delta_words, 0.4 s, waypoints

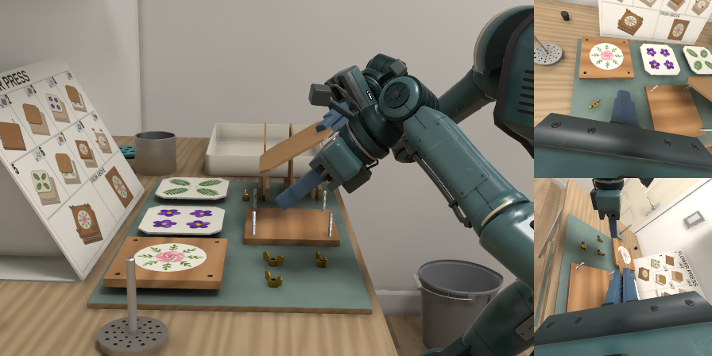R 101 215 1054, -57 35 -75, -52 -85 0, 3. L 34 277 871, -71 67 19, 26 0 97, 0. Base. Camera 392, 1 27 96, 100 -2 0

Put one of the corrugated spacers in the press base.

R left 2 down 60 near 25 tipleft 9 close 2 L right 0 open 1 B500500500
